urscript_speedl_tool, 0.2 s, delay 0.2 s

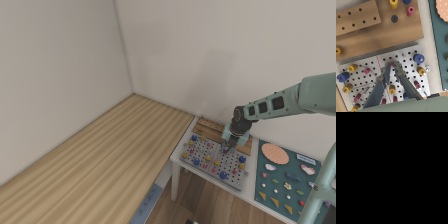R 305 607 382, 5 99 9, 86 0 -50, 15. Base. Camera 646, 0 66 75, 100 0 0

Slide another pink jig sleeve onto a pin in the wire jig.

speedl(in_tool([0.000, 0.000, 0.000, 0.00, 0.00, 0.00]), a=5)
rq_move(201)
set_base([0.000, 0.000, 0.00])
